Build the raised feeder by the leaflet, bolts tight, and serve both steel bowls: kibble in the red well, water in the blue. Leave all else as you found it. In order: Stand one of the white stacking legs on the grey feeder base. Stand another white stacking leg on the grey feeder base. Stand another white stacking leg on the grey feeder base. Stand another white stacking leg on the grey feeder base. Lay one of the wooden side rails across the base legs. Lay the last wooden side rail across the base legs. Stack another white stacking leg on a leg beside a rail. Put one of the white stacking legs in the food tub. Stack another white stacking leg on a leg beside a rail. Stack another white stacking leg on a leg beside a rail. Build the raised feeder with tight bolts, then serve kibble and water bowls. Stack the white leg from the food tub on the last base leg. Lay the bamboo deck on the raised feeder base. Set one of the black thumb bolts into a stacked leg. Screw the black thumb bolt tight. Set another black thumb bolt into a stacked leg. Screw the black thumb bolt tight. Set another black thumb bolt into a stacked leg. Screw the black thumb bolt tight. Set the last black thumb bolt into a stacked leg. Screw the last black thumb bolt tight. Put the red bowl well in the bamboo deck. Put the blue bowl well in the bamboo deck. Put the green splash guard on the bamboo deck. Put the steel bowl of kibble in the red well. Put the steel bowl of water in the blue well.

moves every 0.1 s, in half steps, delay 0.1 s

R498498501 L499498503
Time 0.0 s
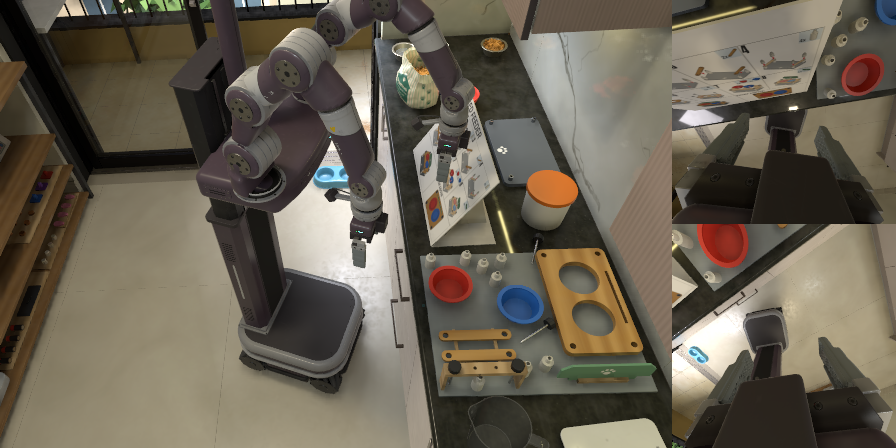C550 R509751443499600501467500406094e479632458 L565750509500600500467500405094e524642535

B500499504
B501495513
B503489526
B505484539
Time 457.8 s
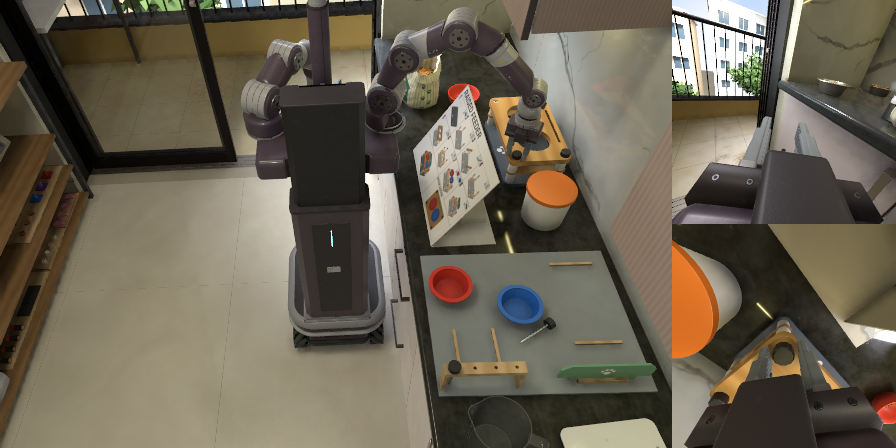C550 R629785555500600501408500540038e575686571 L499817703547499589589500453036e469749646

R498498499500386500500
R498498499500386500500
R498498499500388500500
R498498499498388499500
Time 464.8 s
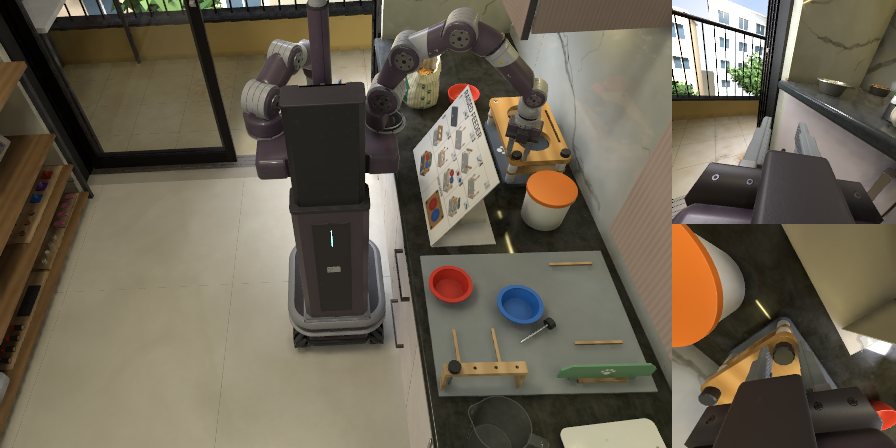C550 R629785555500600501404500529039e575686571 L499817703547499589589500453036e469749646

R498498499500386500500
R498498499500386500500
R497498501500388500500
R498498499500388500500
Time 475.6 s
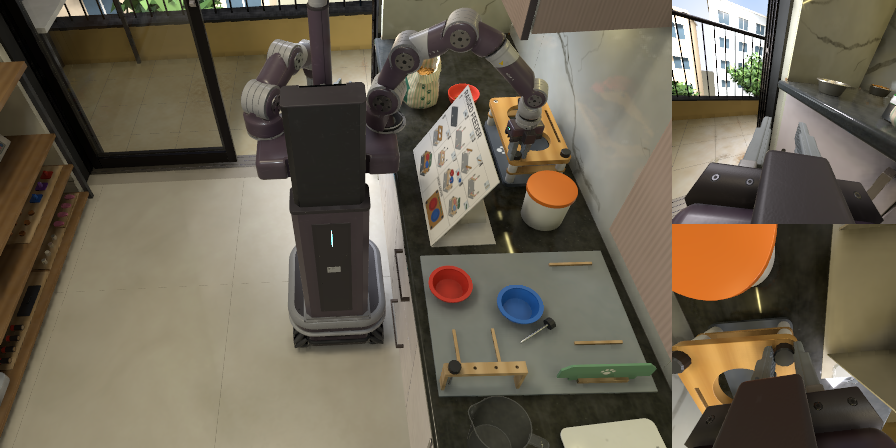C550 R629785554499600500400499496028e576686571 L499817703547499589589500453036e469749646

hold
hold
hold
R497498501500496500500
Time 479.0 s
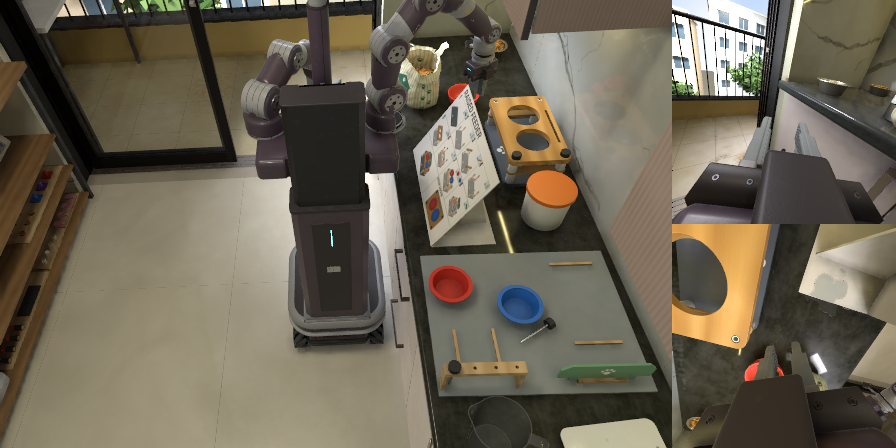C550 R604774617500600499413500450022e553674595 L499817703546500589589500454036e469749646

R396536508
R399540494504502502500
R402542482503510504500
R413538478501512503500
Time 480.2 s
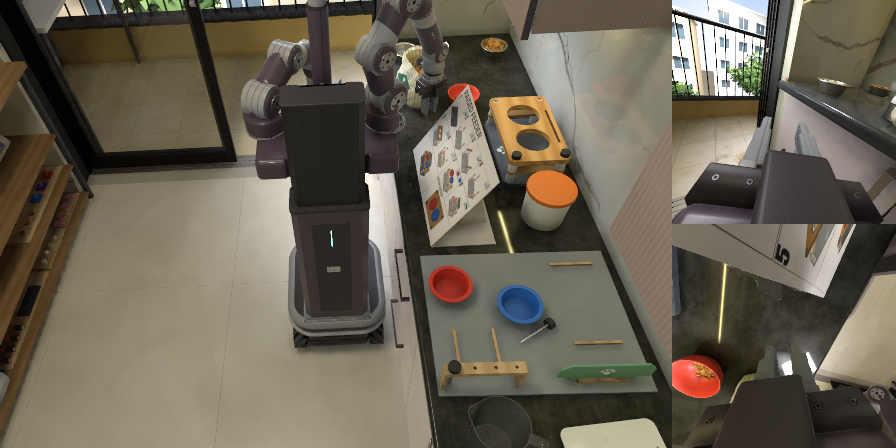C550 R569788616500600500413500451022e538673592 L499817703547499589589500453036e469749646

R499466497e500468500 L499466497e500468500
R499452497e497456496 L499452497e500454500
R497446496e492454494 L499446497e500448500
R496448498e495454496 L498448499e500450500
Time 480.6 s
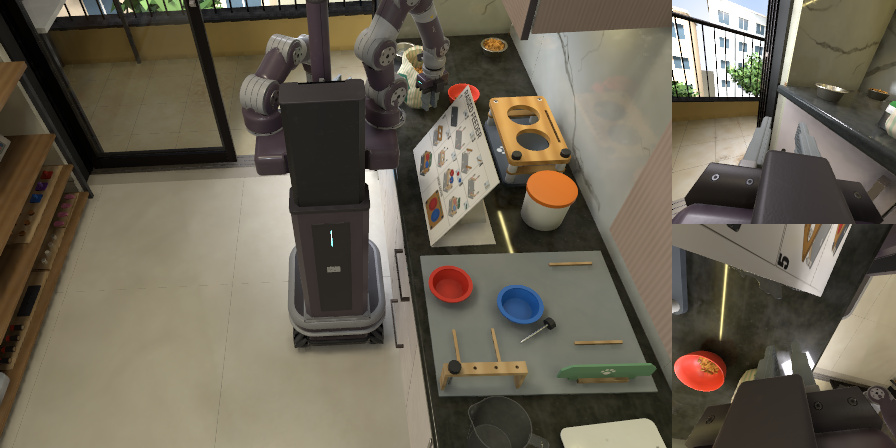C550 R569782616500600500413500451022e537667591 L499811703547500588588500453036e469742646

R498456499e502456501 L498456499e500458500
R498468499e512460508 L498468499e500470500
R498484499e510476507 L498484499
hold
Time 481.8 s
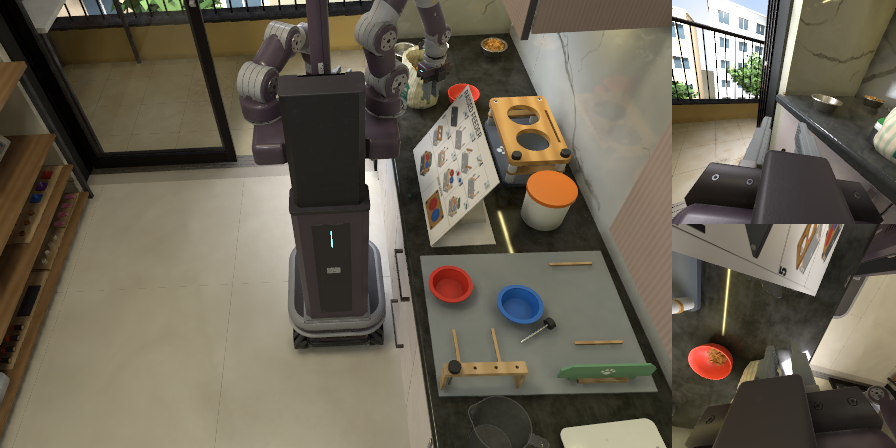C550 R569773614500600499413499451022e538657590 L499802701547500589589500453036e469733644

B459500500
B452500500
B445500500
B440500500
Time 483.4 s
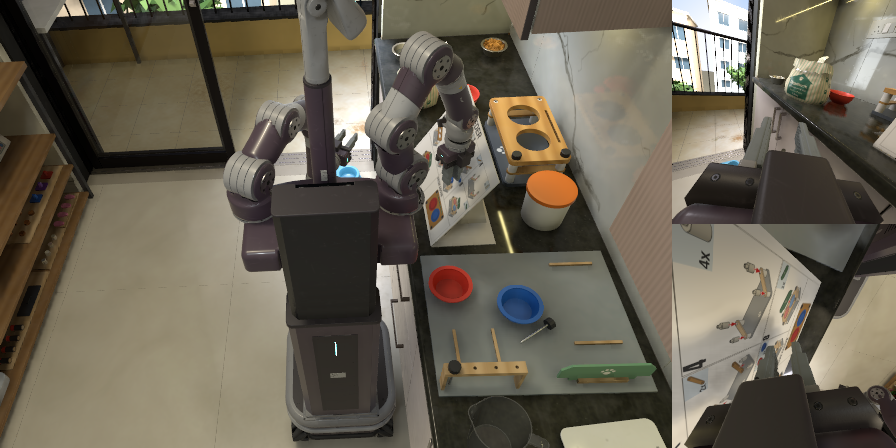C550 R572772516500600500413500451022e541657493 L502801603547499589589500453036e472733547

B476500500
B486500501
hold
hold
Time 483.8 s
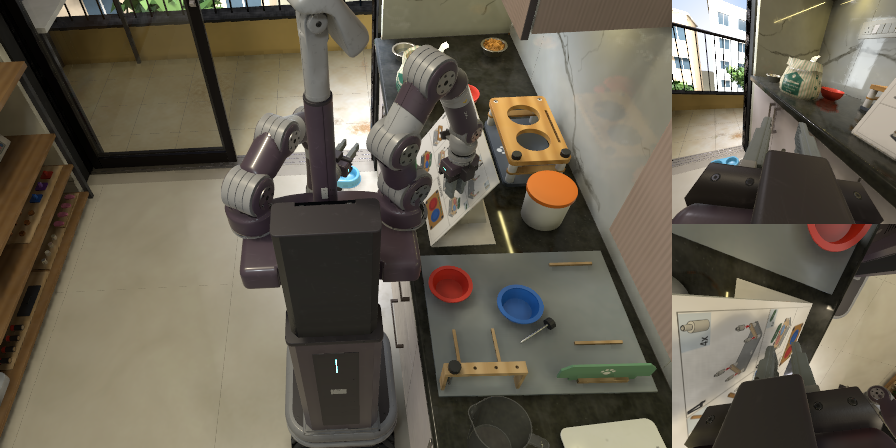C550 R572772505500600500413500451022e542657482 L502801592547499589589500453036e473733536

hold
hold
hold
R502488486500508500500
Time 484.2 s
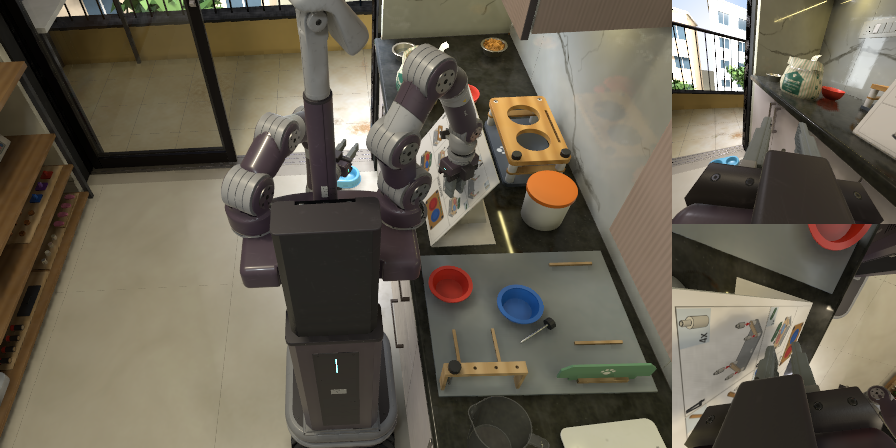C550 R572773506500600500413500451022e542657482 L502801593547500589589500453036e473733536

R509478476500516500500
R515466463500526500500
R521458452500534500500
R527454444500540500500
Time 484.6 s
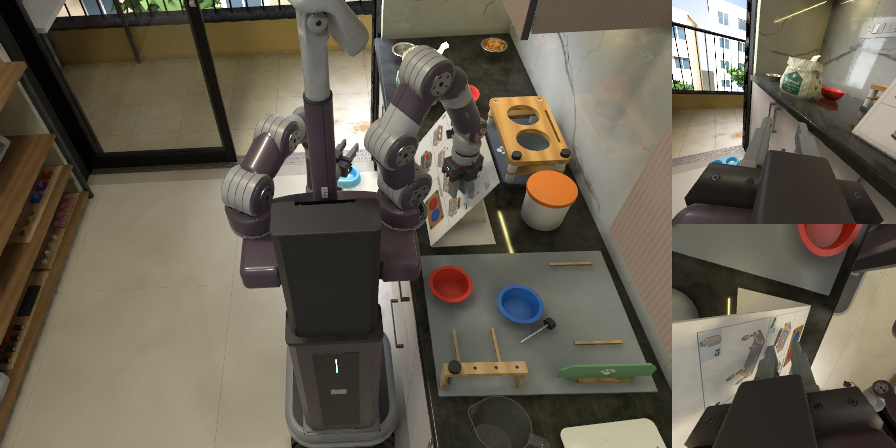C550 R574769502499600500408500460022e539656479 L502801593547499588588500453036e473733536

R528458440498544499500
R528466440498544499500
R528474440498542499500
R528482440497540501500
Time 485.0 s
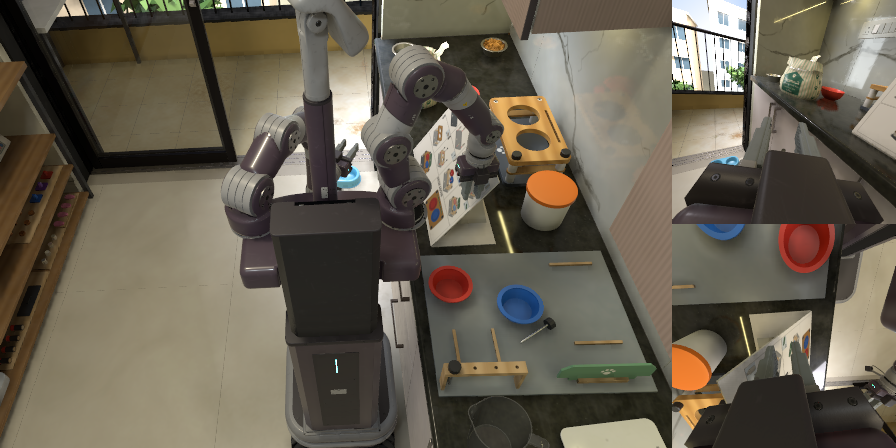C550 R580760491500600501401500490022e534653476 L502801593547499588588500453036e473733536

R529488439497540501500
R530494437498540499500
R529498434496540498500
R531500435496538498500
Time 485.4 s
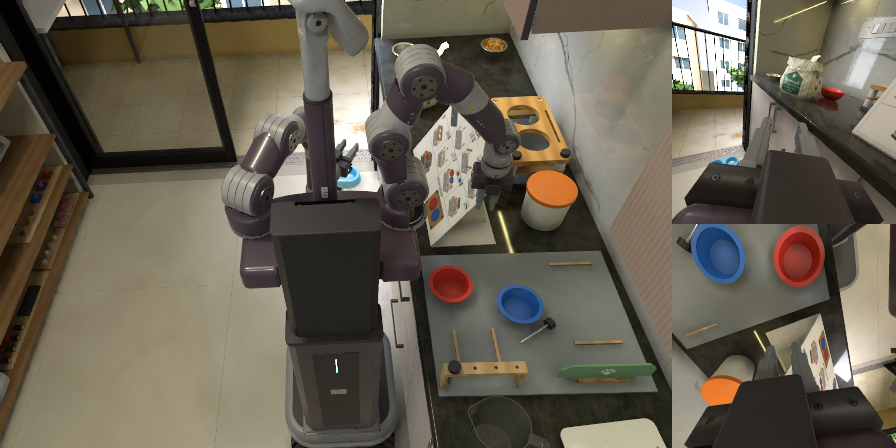C550 R587758479499600502402499519022e536653475 L502801593547499588588500453036e473733536

R531502435498536499500
R532508433498536499500
R534516430498534499500
R537532422498534499500
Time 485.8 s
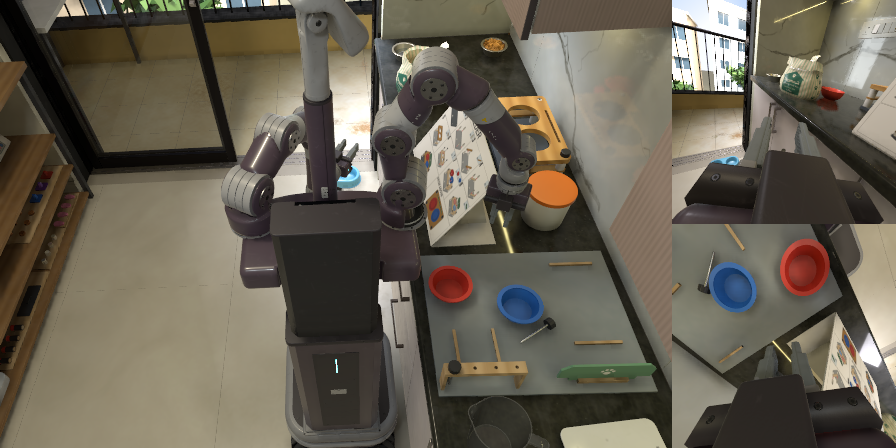C550 R594759466500600501410499544022e544654473 L502801593547499588588500453036e473733536

R540548417498536499500
R540560415497536501500
R542564416496532498500
R541566418496528498500
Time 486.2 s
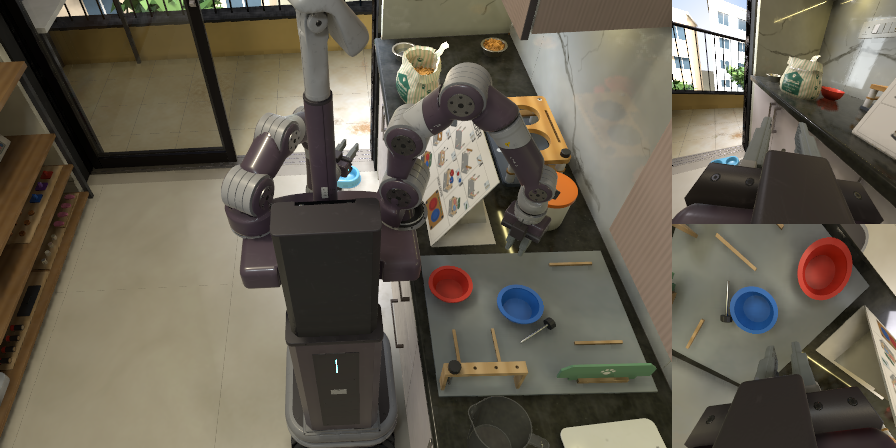C550 R603768449499600502425498566022e559659465 L502801593547499588588500453036e473733536

R539566419496528498500
R539568419498526499500
R539568419499524497500
R541568420497522496500
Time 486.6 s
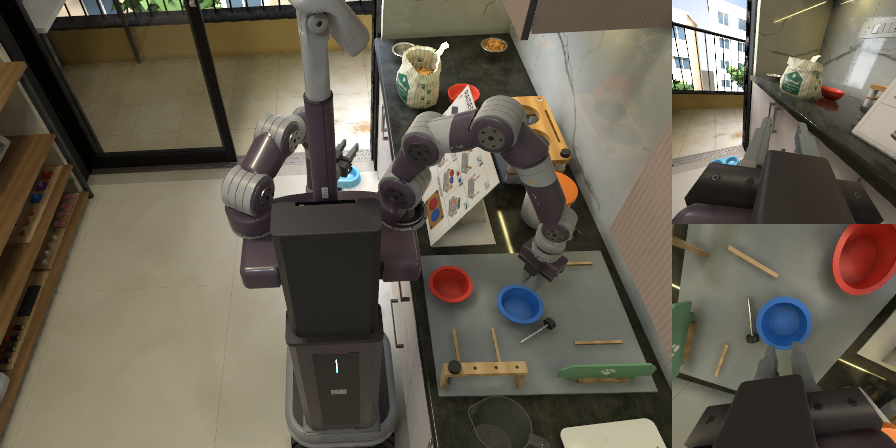C550 R612782433499600501439498580022e574670453 L502801593547499588588500453036e473733537

R539564423496520498500
R529550439496516498500
R520534458497512496500
R509516477
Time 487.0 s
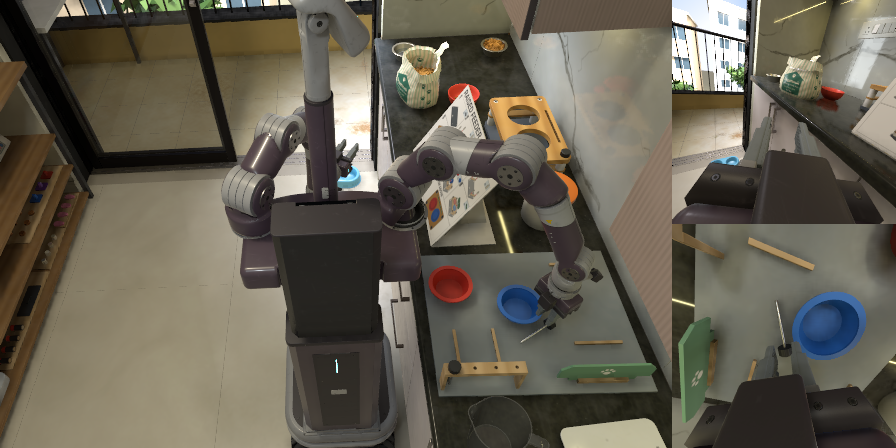C550 R620796418499600501451498587022e583684441 L502801593547499588588500453036e473733537

Re518498486
R498498499498500499500
hold
R500500500
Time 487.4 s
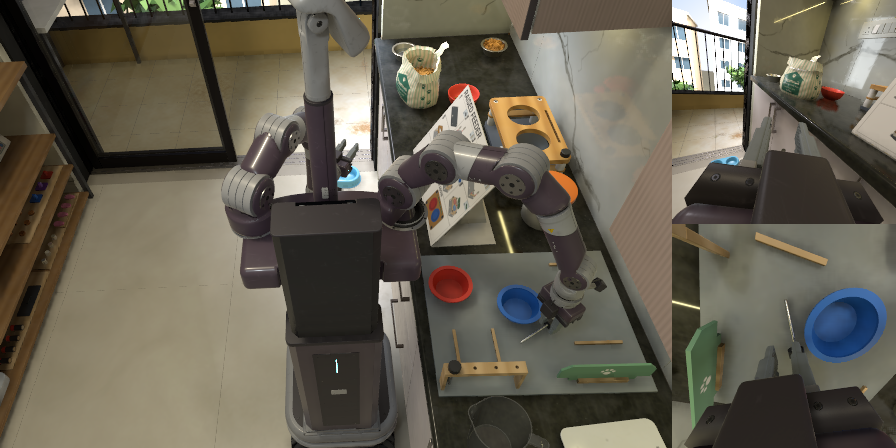C550 R621798415500600500454500589022e584686440 L502801593547499589589500453036e473733537

R500502500
R499516502
R499530506
R497538510
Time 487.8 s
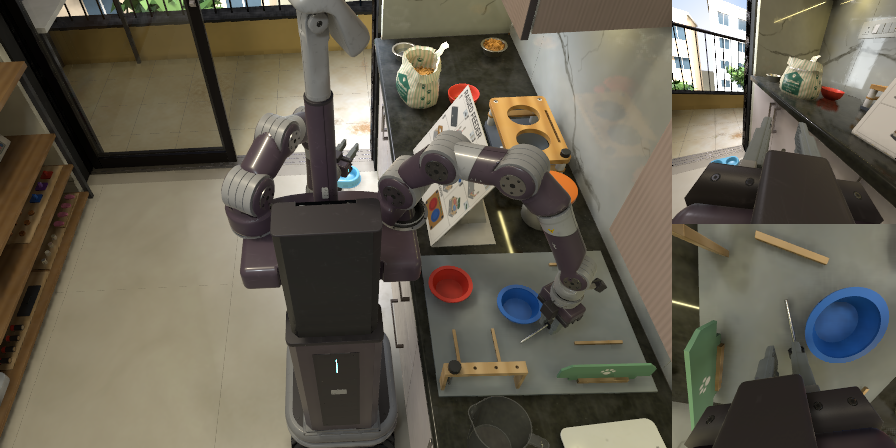C550 R621799415500600500454500589022e585687439 L502801593547499589589500453036e473733537

R496534513
R492520516
R489506519
R486498520
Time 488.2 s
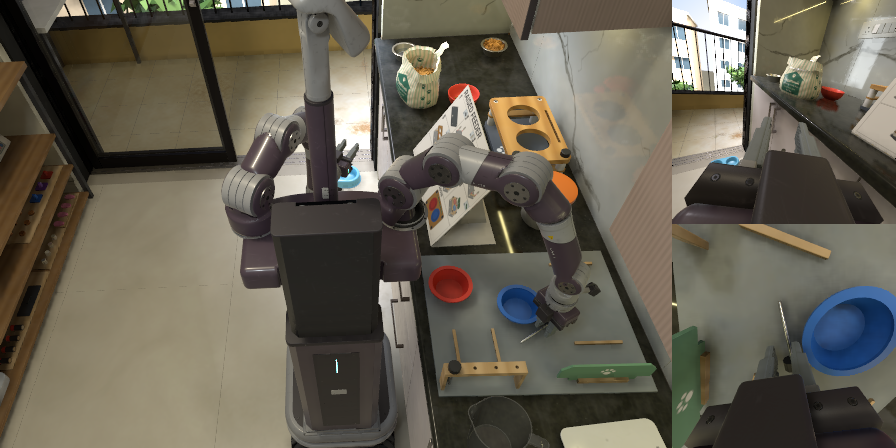C550 R621806418500600500454500589022e587691439 L502801593547499589589500453036e473733537

R489498519
R494500508
R502504496
R504512491
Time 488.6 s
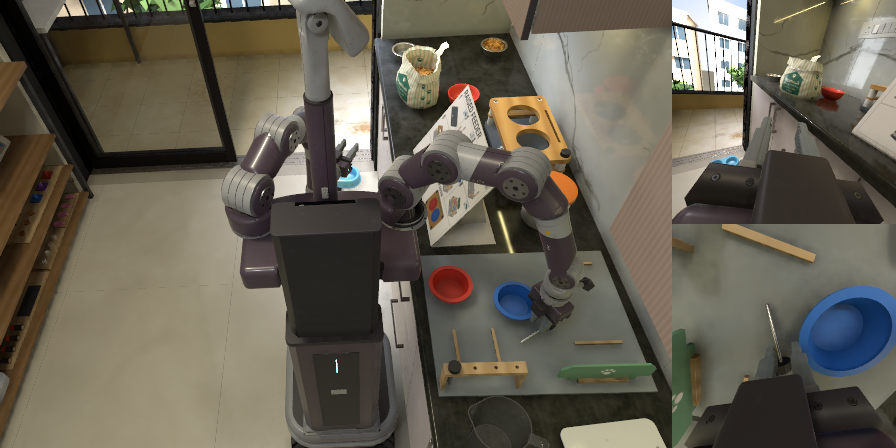C550 R619806421500600500454500589022e587690441 L502801593547499589589500453036e473733537

R503518490
R501520494
R499518497
R497512501
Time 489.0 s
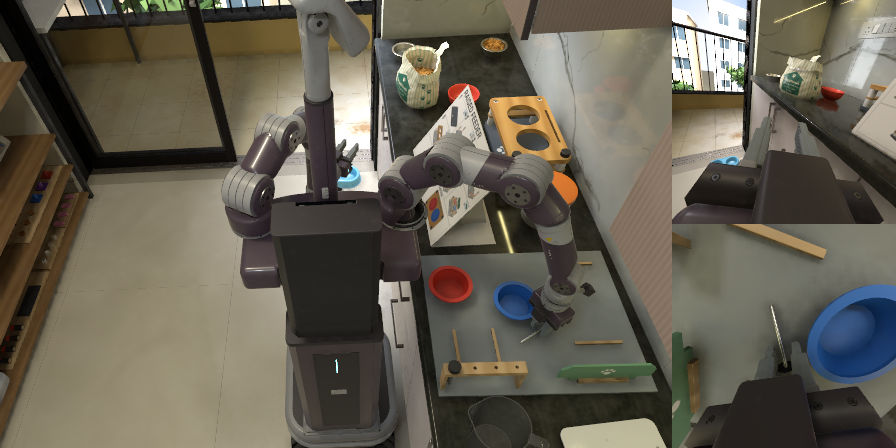C550 R620810419500600500454500589022e588694439 L502801593547499588588500453036e473733537

R497504501
hold
R498498499500498500478
hold
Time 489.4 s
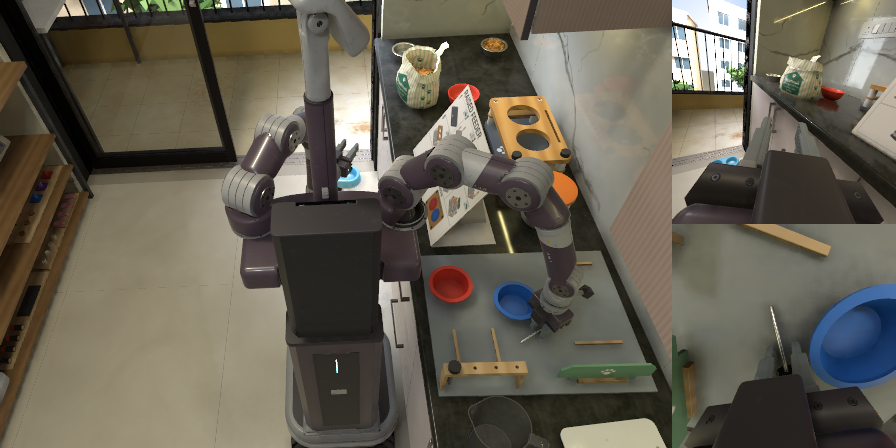C550 R620812419500600500454500589022e589695439 L502801593547499589589500453036e473733537

R498498499500500500500
hold
hold
hold
R499472502 L495500496493500488500
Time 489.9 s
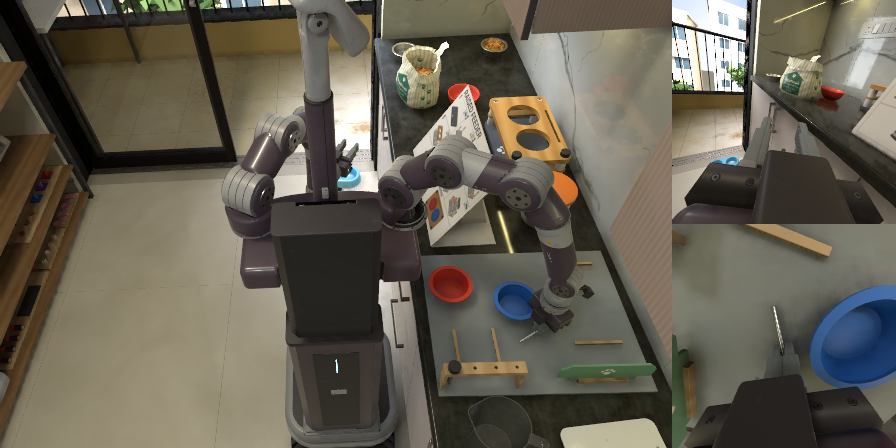C550 R620812419500600500454500589005e589695439 L502801593547499589589500453036e473733537

R496446503 L492500489485500471500
R487424509500498500500 L487500481474500452500
R476412517 L483500474468500438500
R466402524500496500500 L482500473463500429500
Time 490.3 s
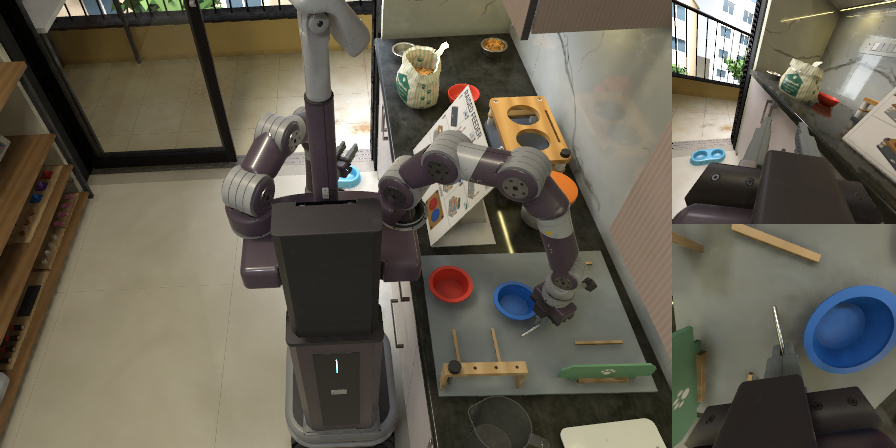C550 R619803420500600500453500588005e585687441 L501801591546500589586478455036e472733536

R459398531501494503500 L482500473462500426500
R455396534501492503500 L482500472460500426500
R454398536501492503500 L482502472461500428500
R453400538501492503500 L482502472463502429500
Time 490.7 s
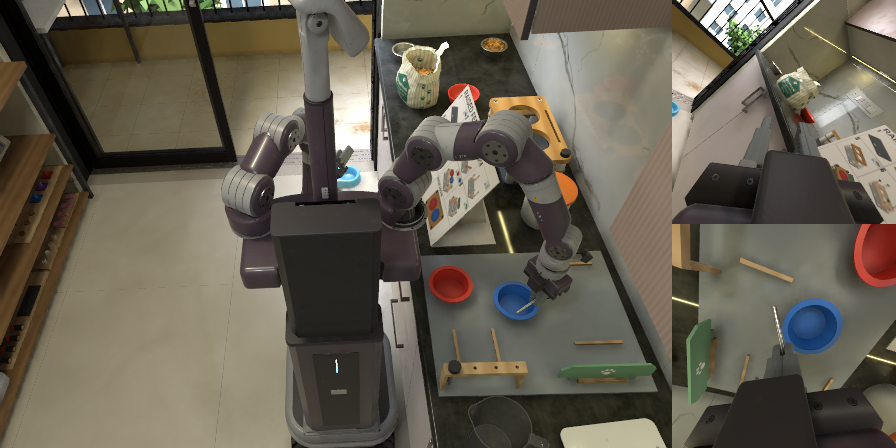C550 R612782426501600499450501586005e573671450 L497801584546500589560427469036e472733535

R453404542503492504500 L484500473466502433500
R456422550504488502500 L485500480472500447500
R464444556502484501500 L491498487483500465500
R471466561501482503500 L496500494493500483500
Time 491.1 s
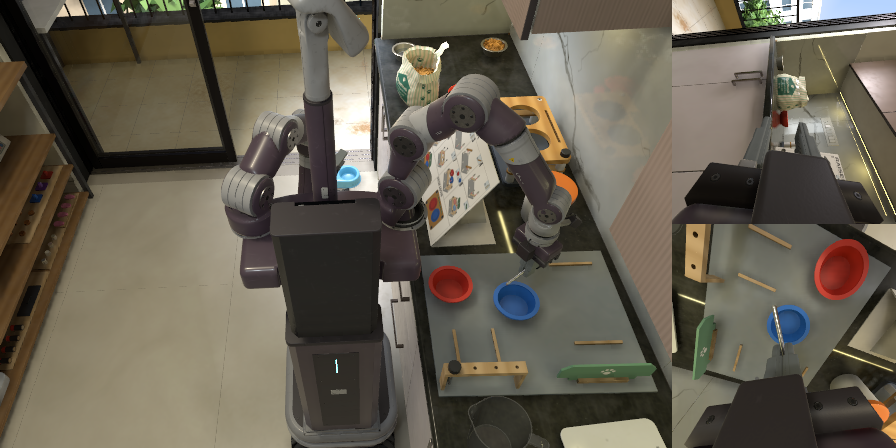C550 R603762434501600500444501583005e557658461 L494802579546500589519402490036e471734534

R473478565501480503500
R473486571502474501500 L498500499500500500500
R472490577502470501500
R473490580502468501500 L497498501
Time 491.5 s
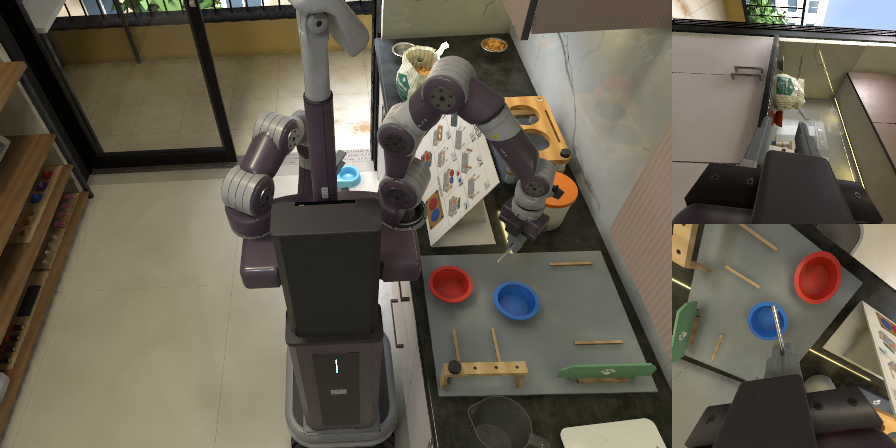C550 R597757448500600499432501573005e548655469 L494802578546500589512401494036e471734534

R473490580502464501500
R473490580504462500500
R473492580504460500500
R473492580502458501500
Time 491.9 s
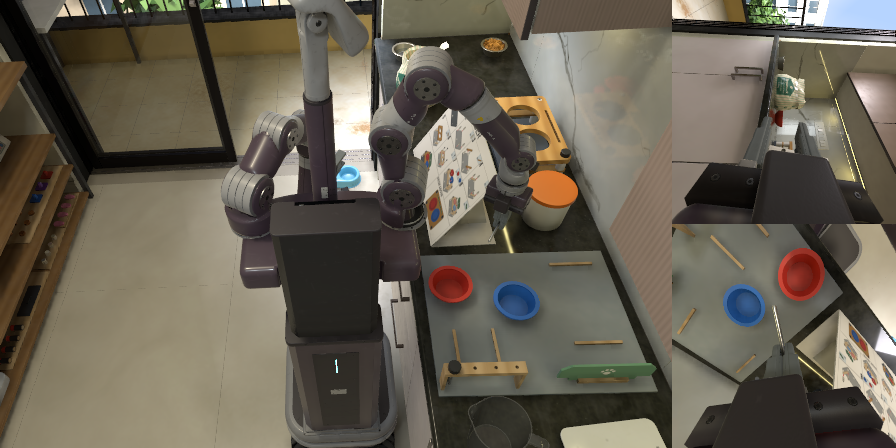C550 R591755465500600499416501554005e539653474 L494802578546500589512401494036e471734534

R473490580502454501500
R473490580504454502500
R475490581504452502500
R475492581504450502500
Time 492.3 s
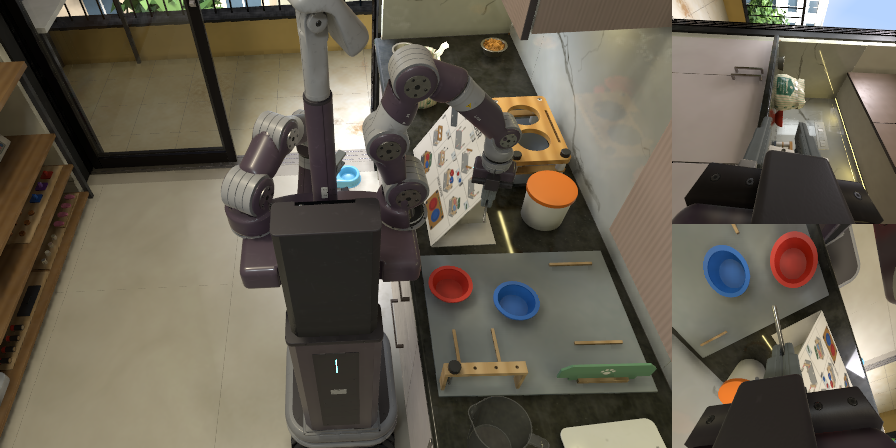C550 R586754481500600499403501524005e532653475 L494802578546500589512401494036e471734534

R475490581504450502500
R473490580504450502500
R473490580502452501500
R473492580502452501500
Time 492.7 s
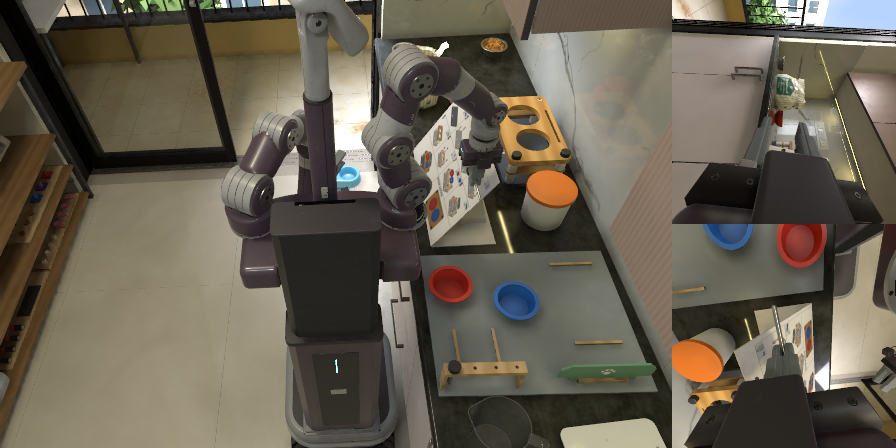C550 R581752498500600499401500488005e531652474 L494802578546500589512401494036e471734534

R474492578504454502500
R472492573504460502500
R471494570504464502500
R463500573502464501500
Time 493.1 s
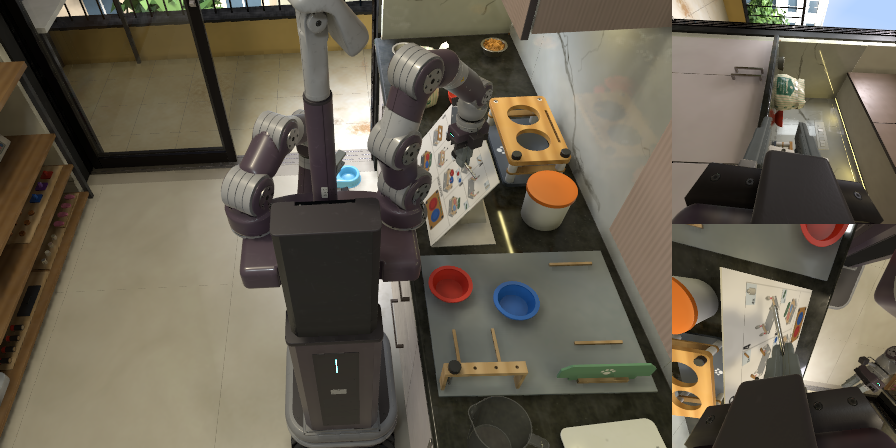C550 R575751514500600499409500457005e534652476 L494802578546500589512401494036e471734534

R453508580502464501500
R441514587504464502500
R433520590503466504500
R426524589501468503500
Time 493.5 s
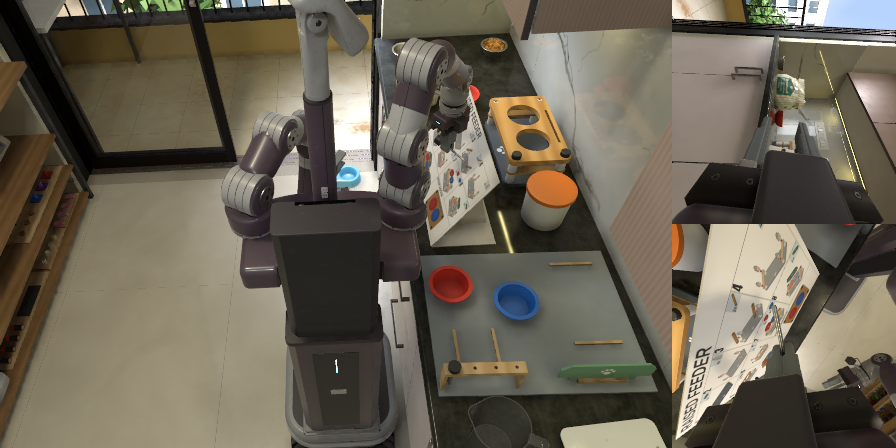C550 R566752531501600499423500436005e537653483 L494802578546500589512401494036e471734534

R426526586504472502500
R424526585504474502500
R425528584503478504500
R424536581503482504500
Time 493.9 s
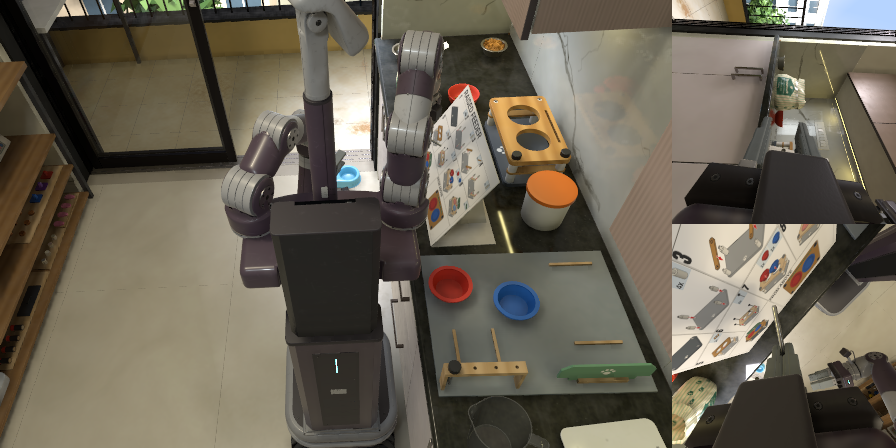C550 R551758549501600499439500421005e538656497 L494802579546500589512401494036e471734534

R421546573504484502500
R420554566502486501500
R419560559502490501500
R420564555504492502500
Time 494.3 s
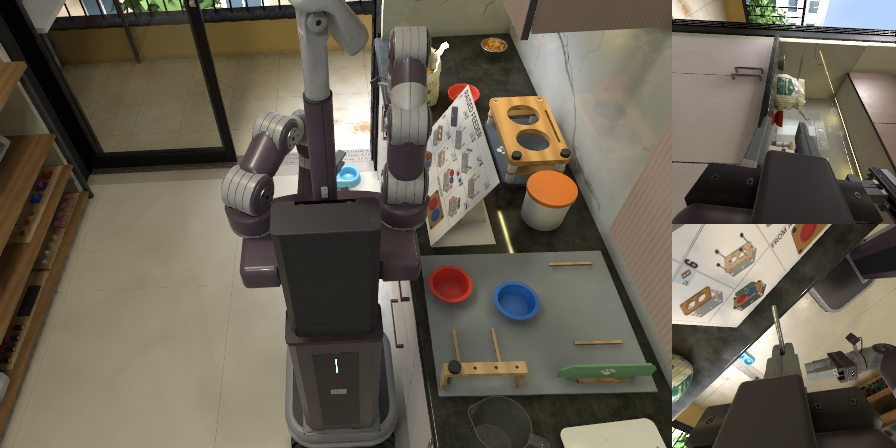C550 R535767564501600499448499414005e534663513 L494802579546500589512401494036e471734534

R421564553504492502500
R421566553 L499498497
R425562551502496501500
R452540530
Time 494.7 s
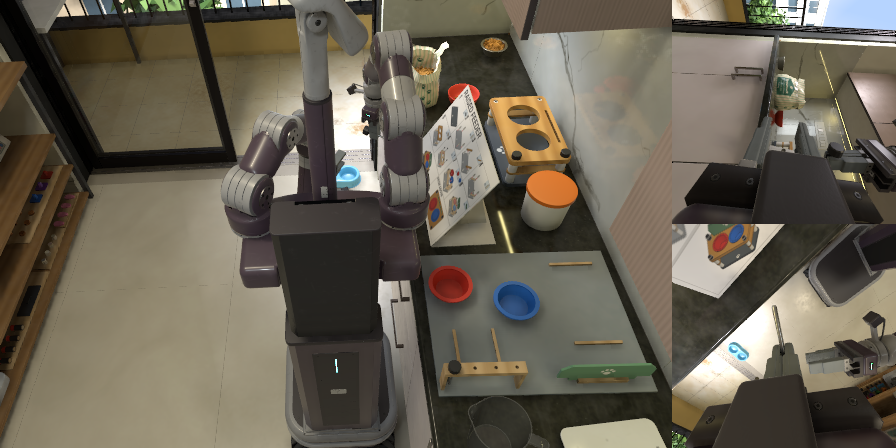C550 R519781576501600499453499412005e525674528 L494802578546500589512401494036e471734534

R480514510
hold
hold
hold
